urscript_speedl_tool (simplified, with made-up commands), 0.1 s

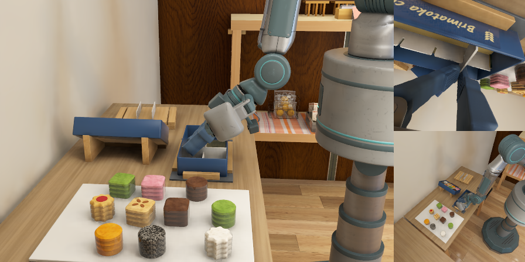R -12 365 864, -69 72 4, -7 -2 -100, 1. Base. Camera 416, 0 35 94, 100 0 0

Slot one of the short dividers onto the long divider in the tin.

speedl(in_tool([0.024, 0.001, 0.027, 0.00, 0.00, 0.00]), a=5)
rq_move(254)
set_base([0.000, 0.000, 0.00])
